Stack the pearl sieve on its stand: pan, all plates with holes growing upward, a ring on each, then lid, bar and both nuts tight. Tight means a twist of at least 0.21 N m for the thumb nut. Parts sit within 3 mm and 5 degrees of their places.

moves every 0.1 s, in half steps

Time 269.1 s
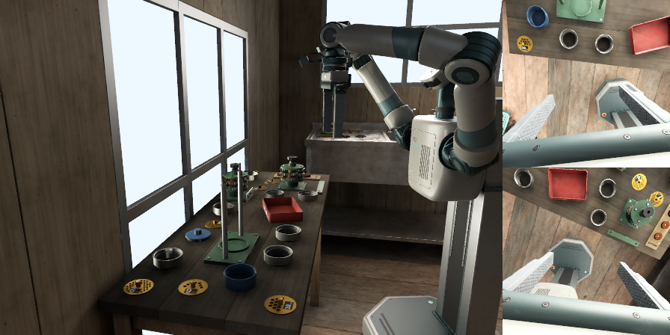C514 R588523632500600500499500600128e629477705 L558540517500600500499500600128e629491475

R503498500 L503498500
R503500500
hold
Re495494504 Le496494498
Re494488505 L501500502e495488496
R502500503e493482508 Le495484494
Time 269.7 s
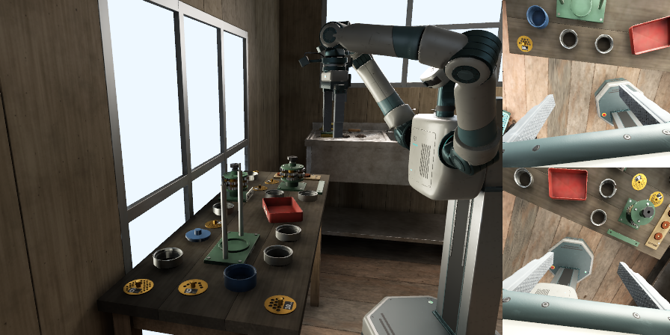C514 R589523632500600500498500600128e628476705 L558540517500600500499500600128e629490474

Re492480509 Le494482492
Re490476510 Le494478489
Re488472511 Le493476488
Re487468509 Le493472488
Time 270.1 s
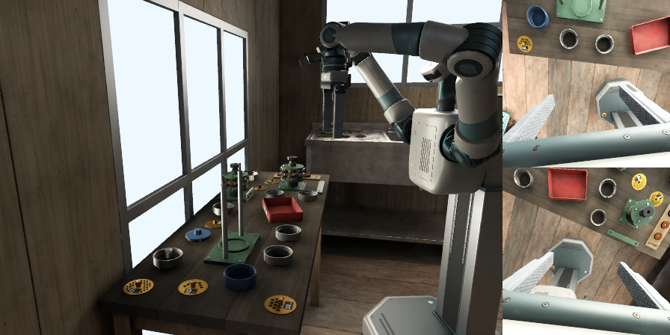C514 R589523633500600500499500600128e627472707 L558540517500600500499500600128e629487472

Re487466509 Le493470488
Re486464511 Le492468489
Re486462511 Le491468487
Re484462509 Le491466487
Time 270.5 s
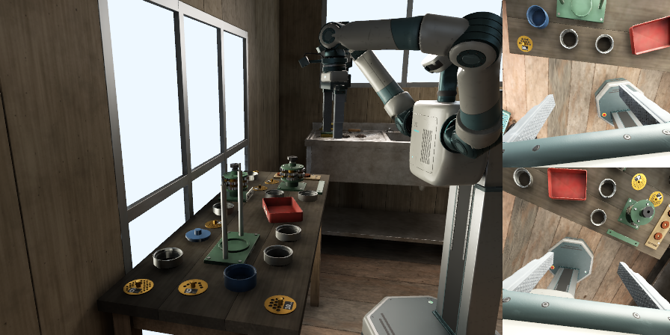C514 R588523633500600500499500600128e626466708 L558541517500600500499500600128e628481470

Re484462509 Le491466487
Re483462507 Le490466490
Re483462507 Le490466490
Re482462506 Le490466490
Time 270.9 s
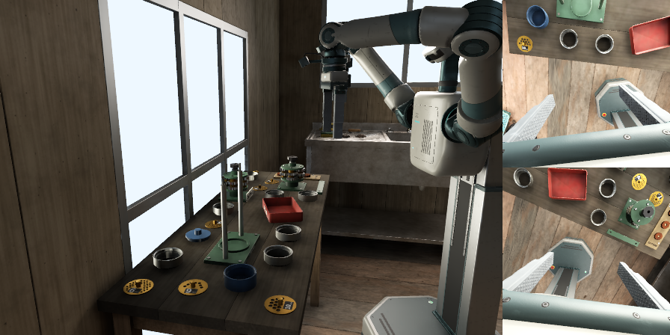C514 R588524633500600500499500600128e624459710 L558541517500600500499500600128e627475468

Re482462506 Le488466491
R503498500e484462505 Le488466491
Re482462503 Le487466492
Re482462503 L504496502e487466492
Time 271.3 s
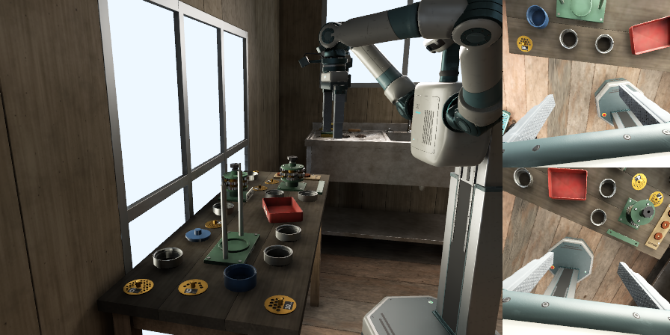C514 R588524632500600500498500600128e621452711 L558541517500600500499500600128e626470466

Re482466503 Le488470494
Re486472501 Le489474496
Re488478501 Le490480497
R504496502e490484500 Le492484499
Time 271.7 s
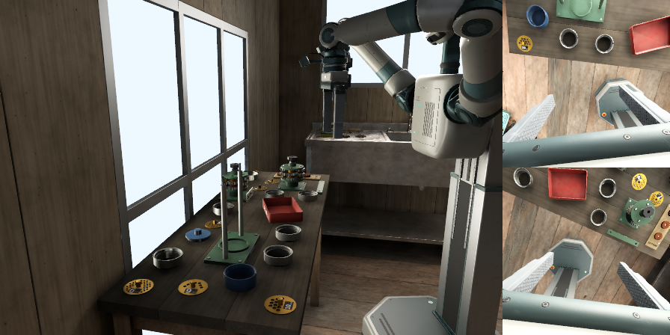C514 R589524632500600500499500600128e619447711 L558541517500600500499500600128e625465465

Re490488500
hold
hold
R501498502
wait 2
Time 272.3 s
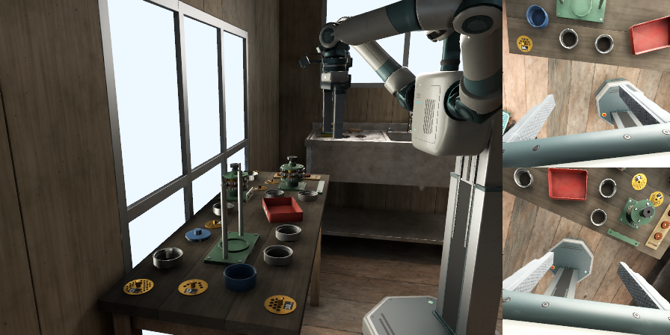C514 R588523632500600500499500600128e618445712 L558541517500600500499500600128e625463465

hold
B501501500
B505505499
B513511497
B521518494
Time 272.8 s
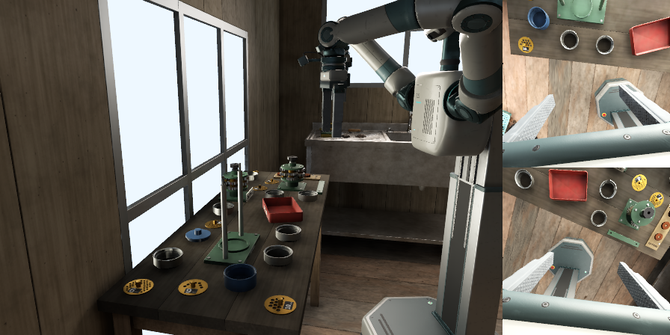C514 R587523632500600500499500600128e616445710 L556540516500600500499500600128e622463463

B527524493
B533530492
B539534491
B544538489
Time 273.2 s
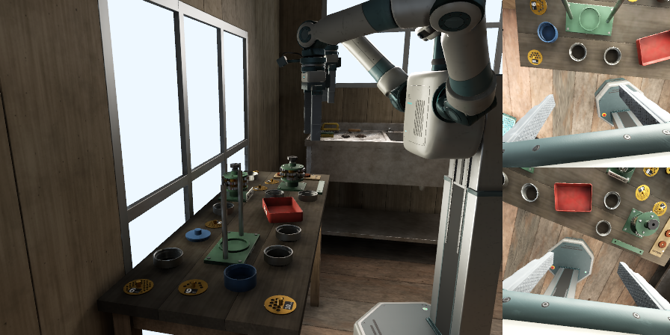C514 R573523621500600500501500600128e605445699 L539541507500600500502500600128e604463452

B547541488
B550543487
B551544487
B551545487
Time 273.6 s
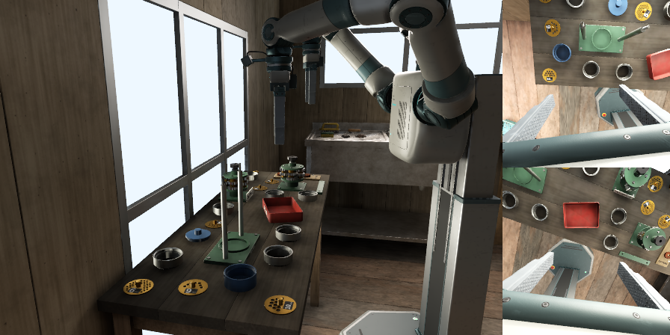C514 R553523607500600500505500600128e588445684 L514541494500600500506500600128e577463437

B550544488
B549542488
B546539489
B541536489
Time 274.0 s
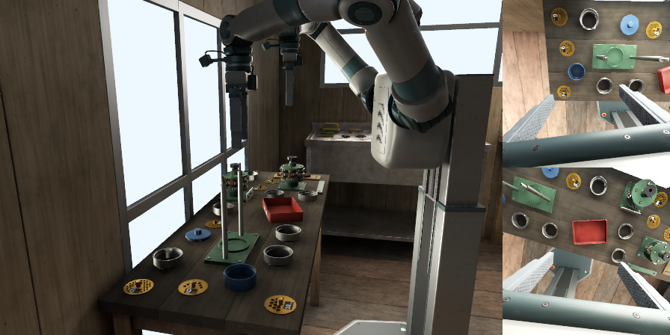C514 R532523593500600500509500600128e570445669 L489541481500600500509500600128e551463423

B536532491
B530527492
B523521494
B516514496
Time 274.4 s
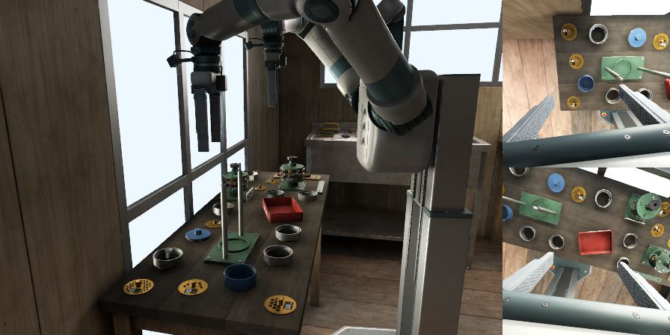C514 R519523585500600500511500599128e559445660 L474541475500600500511500599128e533463414

B509508498
hold
hold
L504496502
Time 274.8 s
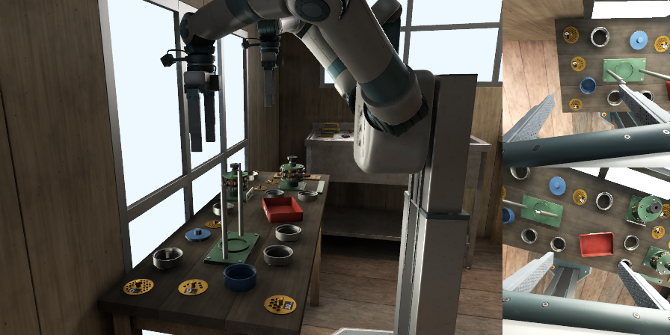C514 R516523584500600500512500599128e557445659 L471540473500600500512500599128e530463413

hold
hold
hold
hold
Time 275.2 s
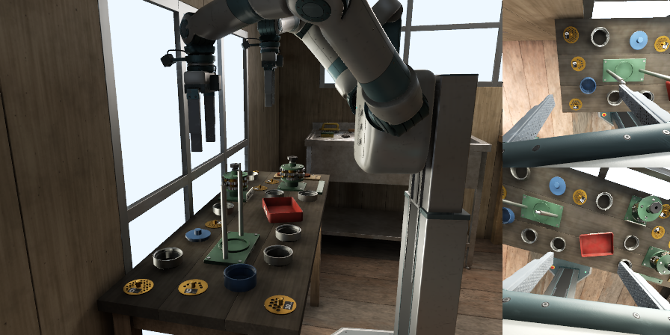C514 R516523584500600500512500599128e556445658 L470541473500600500512500599128e530463413

hold
hold
hold
hold
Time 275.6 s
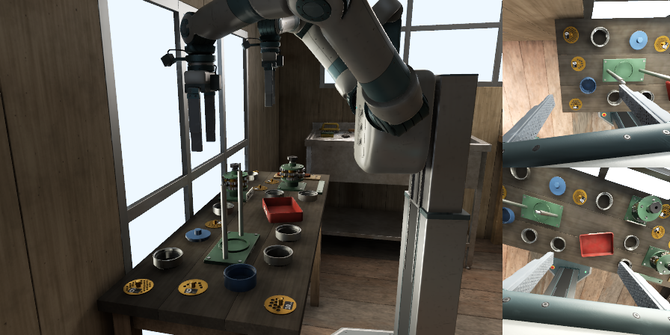C514 R516523584500600500512500599128e556445658 L471540473500600500512500599128e530463413

hold
R502510513500502500500 L507516500e490520493
R501524529500506500500 L514540499e484542482
R499548556500512500500 L523576498e477578465
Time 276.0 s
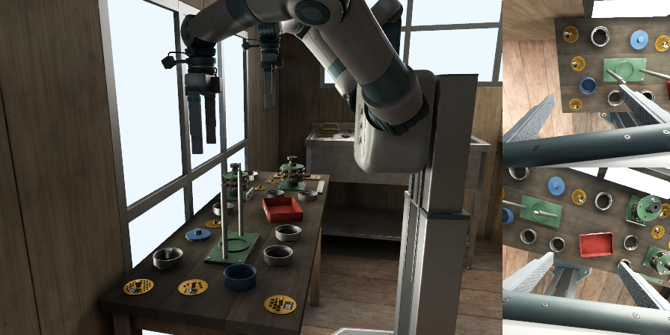C514 R516525585500600500513500599128e556446660 L471543473500600500512500599128e529466411

R497568577500516500500 L530606497e472604456
R494582594500520500500 L534628495e476600461
R496590600500520500460 L536636496e480588470
R497592604500522500460 L539638496e483588473
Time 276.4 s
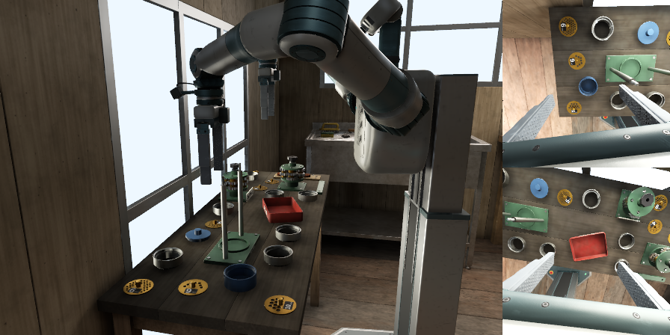C514 R515535597500600500521500598126e559454670 L475559472500600500512500599128e526481405

R497592604501522502460e521580576 L541640495500500500478e483588477
R496590602501522502460e519598580 L541640495e484580482
R496590602501520502468e521610579 L539640496e485584486
R496592602502522499500e524618577 L539640496e483588487
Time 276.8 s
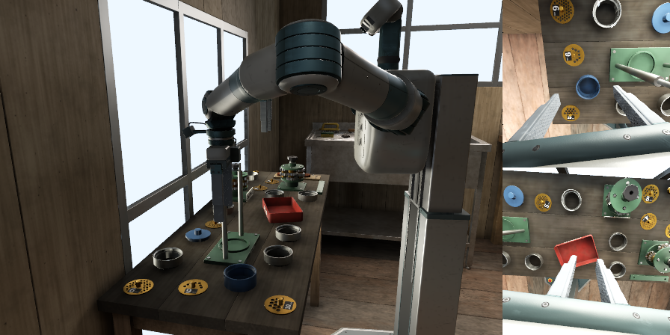C514 R513553616500600499535501594038e563470684 L482586471500600500512500599106e523495401

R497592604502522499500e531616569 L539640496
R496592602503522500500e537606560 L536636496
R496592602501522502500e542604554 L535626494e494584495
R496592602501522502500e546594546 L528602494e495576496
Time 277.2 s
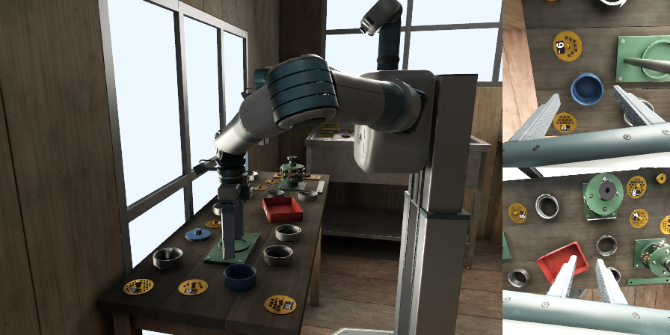C514 R512568633500600499546500589038e570488695 L488609471501600500512500599106e521508400

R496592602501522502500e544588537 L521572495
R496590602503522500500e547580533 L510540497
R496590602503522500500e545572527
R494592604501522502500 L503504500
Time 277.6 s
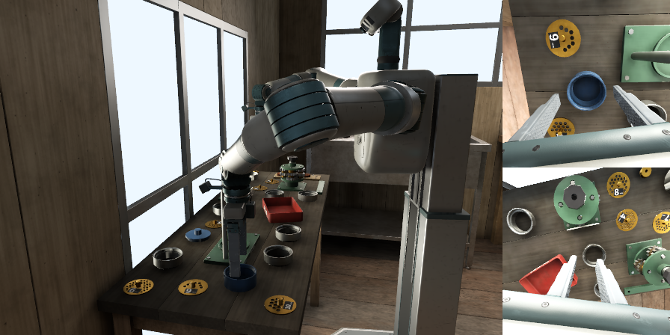C514 R511584650500600500557500582038e578503701 L490619470500600500512500599106e521515399

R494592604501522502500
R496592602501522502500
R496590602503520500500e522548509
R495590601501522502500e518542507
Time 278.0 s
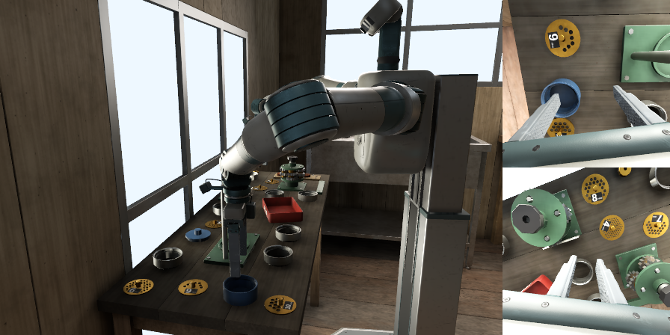C514 R510599667501600499567500574038e584511704 L490619471500600500512500599106e521516400

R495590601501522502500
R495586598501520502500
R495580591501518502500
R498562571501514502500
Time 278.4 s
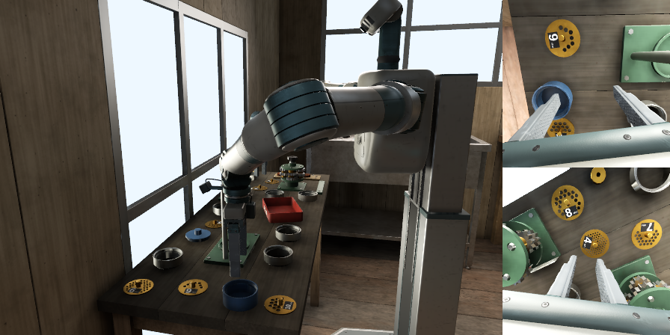C514 R508614684500600499575500566038e585517704 L490619471500600500512500599106e521515400

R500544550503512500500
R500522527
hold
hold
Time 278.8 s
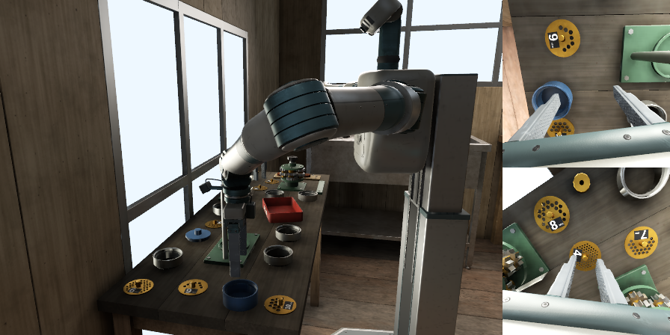C514 R508620690500600500579500562038e585518704 L490619471500600500512500599106e521515400

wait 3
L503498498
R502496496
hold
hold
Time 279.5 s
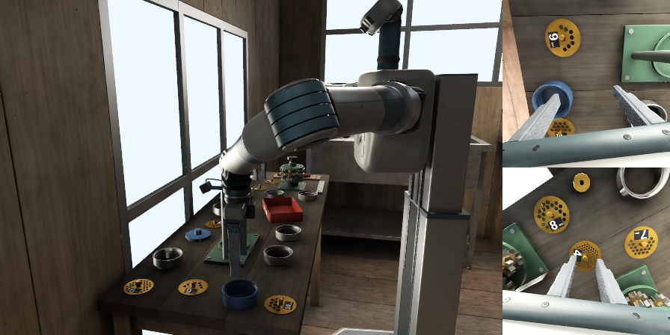C514 R508620690500600500579500562038e585518704 L490619470500600500512500599106e521515399

hold
L503498488500498500500
L503496473500494500500
L505496446500490500500
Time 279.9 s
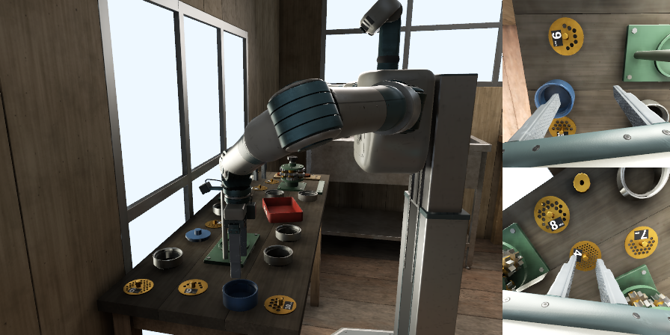C514 R508620690500600500579500562038e585518704 L491618469501600500511500599106e522515398

L506496424501486502500
L508500412501484502500
L507500415500484500500
L505502432500488500500
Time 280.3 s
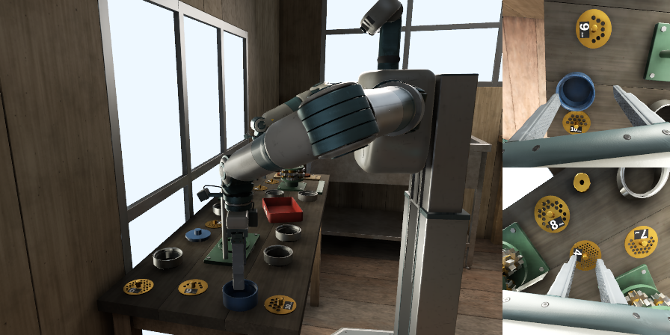C514 R508620690500600500579500562038e585518704 L491618456500600500502500600106e533517390

L503502453500492500500
L501502474
hold
L502500496
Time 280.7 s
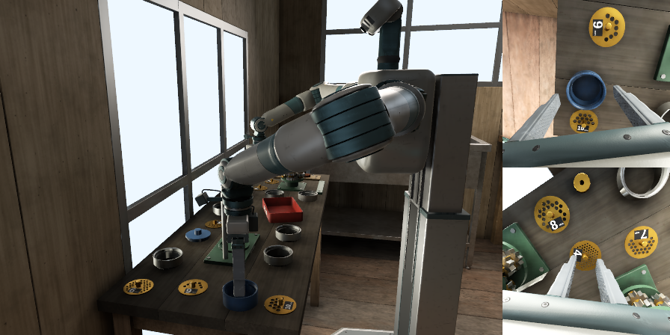C514 R508620690500600500579500562038e585518704 L491619450500600501499499600106e538517387

hold
hold
L503514500
L503530500
Re494498499 L503542500e486524508
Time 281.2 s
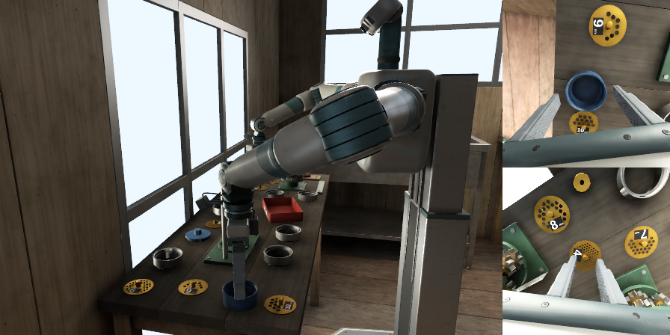C514 R508620690500600500579500562038e585518704 L492622450500600500499500600106e538518387

L502546499e487528509
L502538499
R502496499 L502526499
L502514499
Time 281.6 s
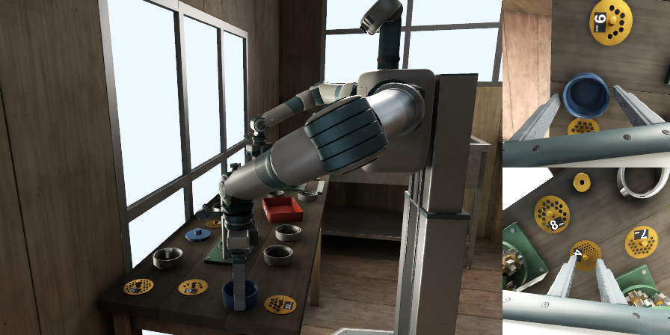C514 R508620690500600500579500562038e584518704 L492628450500600500499500600106e536522388

hold
hold
hold
L502498499498500501460
L502498499498500501460
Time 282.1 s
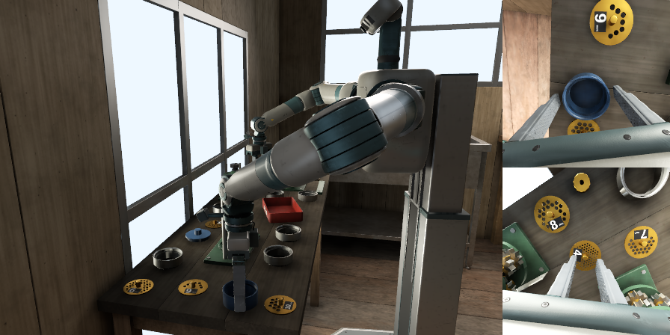C514 R508620690500600500579500562038e584518704 L492628450500600500499500600098e536522388

L503498500500500500460
L503500500500500500490
L502490503500498500490
L503476508500498500490
L509462528500496500500
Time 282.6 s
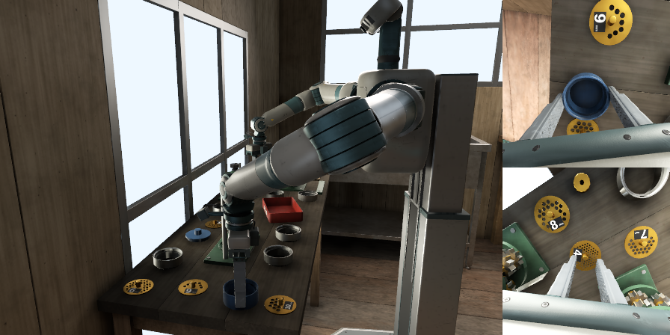C514 R508620690500600500579500562038e585518704 L492627451500600500498500600085e536522388

L515458558500492500500
L523458592500486500500e443488537
L529464617500484500500e421488555
L532466631500482500500e408490570
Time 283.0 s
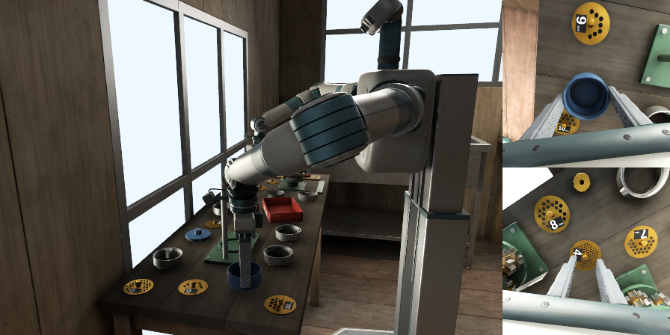C514 R508620690500600500579500562038e585518704 L495621463500600500492500600085e529520393

L534470637500480500500e402494580
L534474637502480499500e400498593
L532480638502480499500e398502607
L522486641502480499500
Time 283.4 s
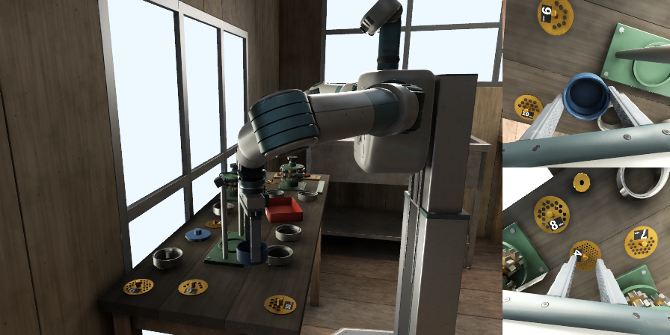C514 R508620690500600500579500562038e585518704 L500617486500600499481501598085e512519408

L504490641503480500500
L477494634503480500500
L447496624503478500500
L428504605501480502500e444504606
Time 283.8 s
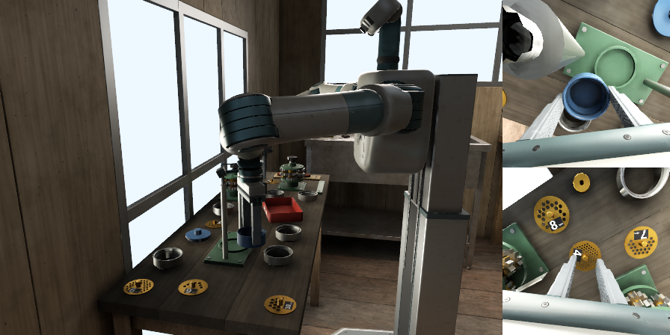C514 R508620690500600500579500562038e585518704 L498616506500600499471501596085e498521428

L422518582501482502500
L434530559501488502500
L456538535501492502500
L479534515
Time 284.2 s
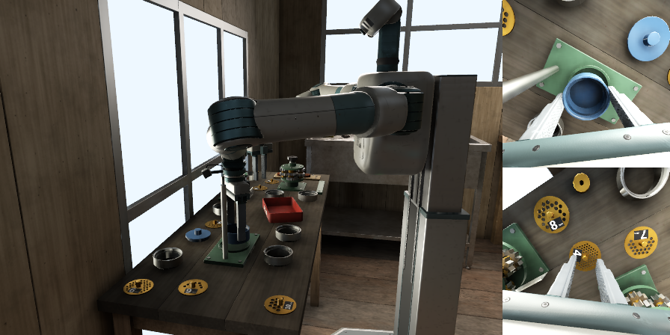C514 R508620690500600500579500562038e585519704 L485620521501600499461501592085e492524441

L492522503
hold
hold
hold
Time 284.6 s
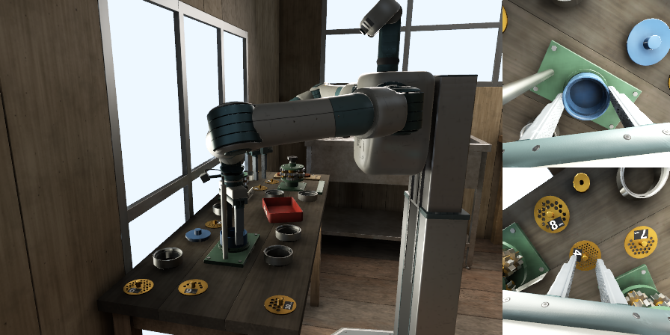C514 R508620690500600500579500562038e585519704 L484623521500600500461500592085e491526442

R502514496
R501532494 L503500498
R501546494 L503504498
R500548497e482524496 L503508498e500506503
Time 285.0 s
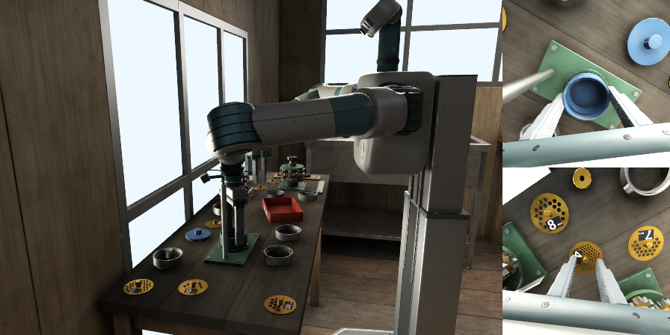C514 R508624690500600500579500562038e583520704 L484623521500600500461500592085e492526442

R503540498 L502508499
R503528498 L502506499
R502514499
hold
